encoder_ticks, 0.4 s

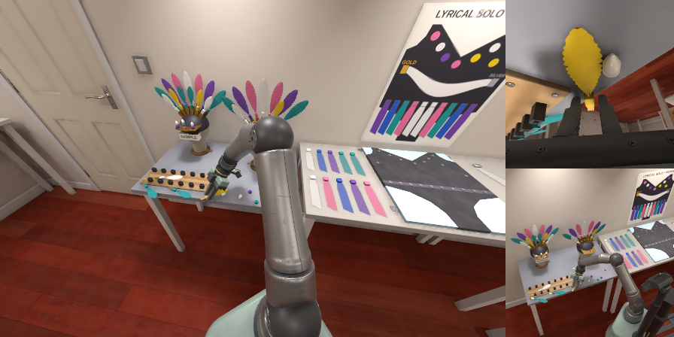R joints 20 38 15 98 34 59 57, 562 59 18, -5 62 -78, -100 -9 0, 23. Torso joints 330. Base. Head -27 40. Camera 8 111 611, 68 -35 -64, -45 -89 0
2274,2481,2224,3163,2431,2716,2696,23,330,0,0,2048,1740,2503

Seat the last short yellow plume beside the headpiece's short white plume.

2275,2481,2224,3161,2430,2718,2696,0,330,0,0,2048,1740,2503
